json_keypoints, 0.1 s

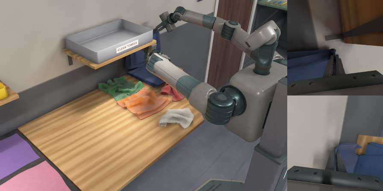R 985 -216 273, 76 11 -65, -64 -9 -76, 7. L 956 -10 262, 96 13 23, -23 -3 97, 8. Base. Camera -446 1063 1015, 64 -53 -56, -63 -77 0
{"right": {"points": [894.1, -229.1, 350.7, 993.5, -215.2, 283.5, 976.2, -217.7, 262.9]}, "left": {"points": [839.9, -25.3, 234.8, 952.5, -10.2, 275.8, 958.8, -9.2, 248.7]}, "base": [0.0, 0.0, 0.000]}

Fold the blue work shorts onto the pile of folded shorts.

{"right": {"points": [888.7, -227.5, 318.7, 987.5, -213.8, 250.8, 971.7, -216.0, 231.8]}, "left": {"points": [834.3, -23.0, 208.3, 948.6, -7.6, 244.1, 953.6, -6.8, 217.9]}, "base": [-0.1, 0.1, 0.000]}
